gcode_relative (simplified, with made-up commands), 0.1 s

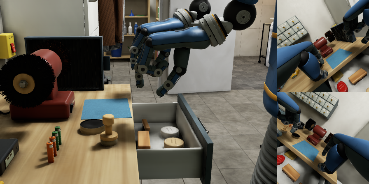R 694 -19 1000, 35 7 -93, 91 19 36, 24, tips 27 39 197, 28 108 199, 11 70 119, -18 65 105. L 687 234 997, 36 -7 -93, -91 18 -36, 22, tips 27 -40 198, 28 -106 200, 10 -70 119, -18 -64 106. Camera 771 1113 1241, -5 -96 -29, -100 5 0

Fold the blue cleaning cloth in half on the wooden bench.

T1 G91 G1 X2.3 Y4.1 Z-7.0 A0.2 B-0.4 C0.2 S22.3
T1 M100 (thumb) 0.1 2.2 -0.6
T1 M100 (index) 0.5 -3.6 -0.7
T1 M100 (middle) 0.5 -0.3 -1.3
T1 M100 (ring) 0.0 0.0 -1.5
T2 G91 G1 X3.3 Y-4.2 Z-6.3 A-0.2 B-0.7 C-0.5 S19.5
T2 M100 (thumb) 0.1 -1.3 -0.4
T2 M100 (index) 0.7 1.9 -0.7
